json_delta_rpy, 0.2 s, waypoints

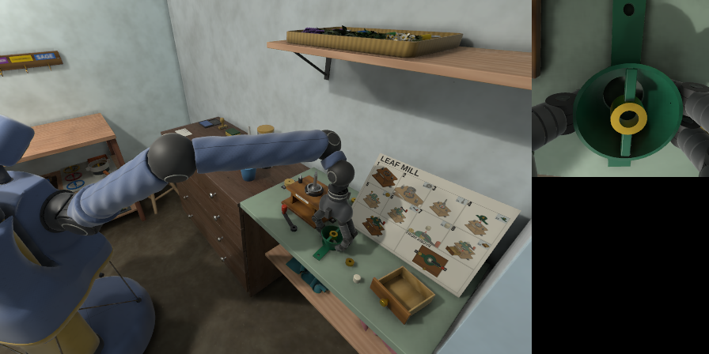R 131 -1129 28, -2 -2 -100, -59 -81 3, 50, tips 0 -34 175, 15 39 178, -15 38 177. Base. Camera -509 -1015 699, 82 14 -56, 16 -99 -2

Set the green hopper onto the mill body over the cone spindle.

{"arm": {"position": {"x": 0.0, "y": -0.1, "z": 0.4}, "grip": 0.23, "thumb": {"thumb_x": 0.0, "thumb_y": 28.3, "thumb_z": -9.6}, "index": {"index_x": 0.0, "index_y": -28.0, "index_z": -7.0}, "middle": {"middle_x": 0.0, "middle_y": -27.0, "middle_z": -7.0}}}
